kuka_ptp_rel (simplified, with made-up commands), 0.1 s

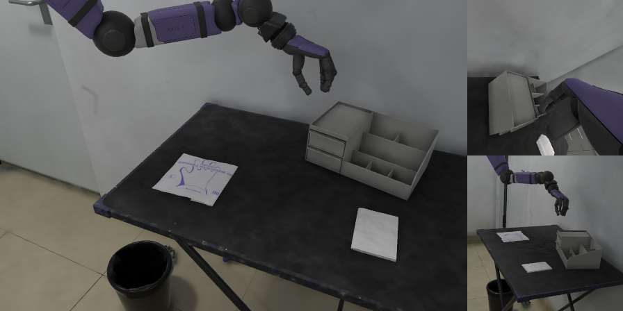R joints -37 32 73 33 -53 -32, 609 328 970, 29 -16 -94, 86 48 18, 22, tips 15 29 122, 21 66 123, 4 66 123, -13 66 120, -27 68 108. Torso joints 354. Base. Camera 766 -516 1352, -34 75 -57, 91 41 0

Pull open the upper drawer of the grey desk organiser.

PTP_REL {A1 0.00, A2 0.00, A3 0.16, A4 0.13, A5 -0.14, A6 -0.15}
GRIP(22.0)
SET_torso({t1 -9.0})
